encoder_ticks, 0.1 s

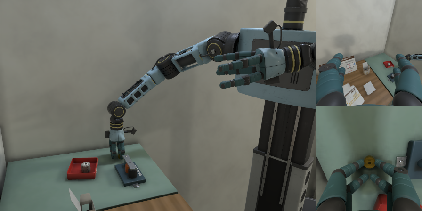R joints -17 69 -15 67 82 -53 -82, 282 -602 15, 0 0 -100, 48 88 1, 19, tips 18 -17 131, 19 18 131, -19 9 128, -19 -9 128. L joints 38 33 -33 138 -130 59 -72, 439 -23 512, 54 -81 -22, -83 -56 3, 112, tips 19 66 131, 19 -66 131, -19 -66 131, -19 66 131. Torso joints 844. Camera 1020 292 620, -72 -63 -30, -67 74 4
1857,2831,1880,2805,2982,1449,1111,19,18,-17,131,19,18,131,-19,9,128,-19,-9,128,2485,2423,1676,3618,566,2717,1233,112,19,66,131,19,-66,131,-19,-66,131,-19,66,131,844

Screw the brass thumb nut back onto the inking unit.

1853,2836,1882,2808,2985,1447,1106,3,18,2,121,19,-12,115,-19,-11,116,-19,12,116,2485,2423,1677,3618,567,2717,1233,112,19,66,131,19,-66,131,-19,-66,131,-19,66,131,844
